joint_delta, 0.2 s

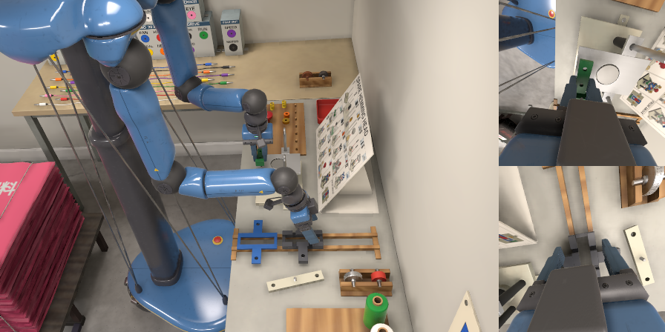R joints 3 -3 98 1 -75 -3, 492 -233 76, 34 0 -94, 0 -100 0, 74. L joints -39 -4 115 0 -110 129, 331 15 146, 0 0 -100, 100 0 0, 22. Torso joints 755. Base. Camera 453 -1087 1175, -10 71 -69, 99 6 -9

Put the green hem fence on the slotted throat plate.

L501500491500510499488 B500500500
